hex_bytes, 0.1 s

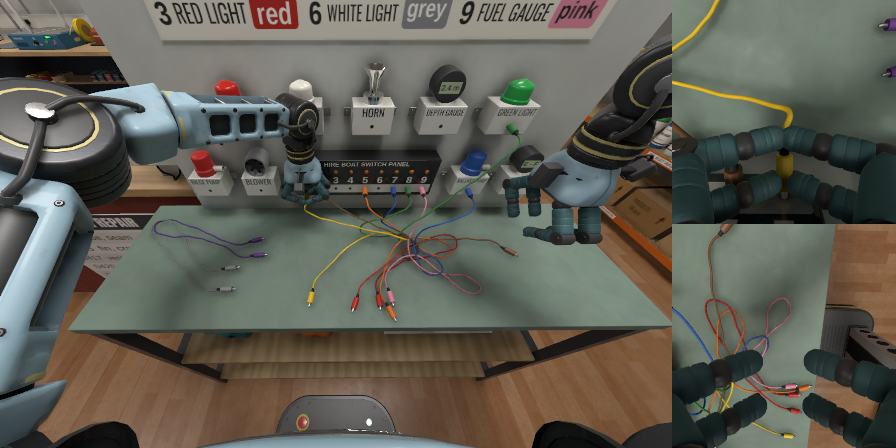R 317 284 246, 0 100 -1, 4 -1 -100, 25, tips 19 -21 109, 19 21 109, -19 21 109, -19 -20 109. L -76 397 435, 0 100 3, -100 0 -1, 0, tips 19 5 108, 19 -6 108, -19 -9 108, -19 10 107. Base. Head 0 48. Camera 503, 0 74 67, 100 0 0

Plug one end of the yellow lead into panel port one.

800800800800800800C5580080080080080080080080080080080080080F8027FA800800800FFF8008008008008008008008008008008008008058007FF800800
